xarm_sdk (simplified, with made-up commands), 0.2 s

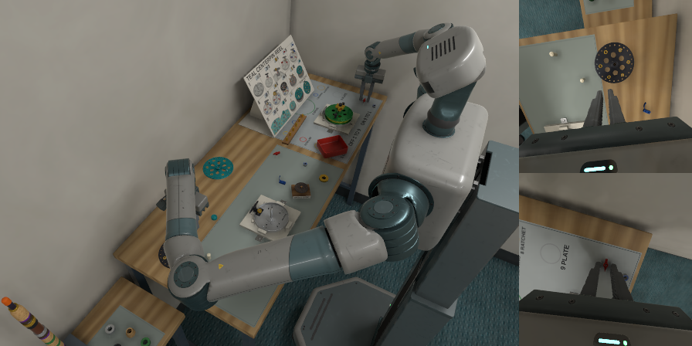R 385 -827 23, 0 -7 -100, -99 -11 1, 24. L 632 235 108, 0 0 -100, 100 0 0, 13. Base. Camera 85 754 1139, 33 -59 -73, -87 -49 -1
right.set_servo_cartesian([384.9, -827.3, 23.5, 179.7, -4.0, -83.5])
right.set_gripper_position(162)
left.set_servo_cartesian([631.8, 234.6, 107.7, -179.9, -0.1, 90.2])
left.set_gripper_position(85)
base.move(0.0, 0.0, 0.0)

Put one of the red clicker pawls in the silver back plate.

right.set_servo_cartesian([384.3, -827.7, 14.3, 179.8, -3.9, -83.4])
left.set_servo_cartesian([631.8, 234.5, 107.8, -179.9, 0.0, 90.2])
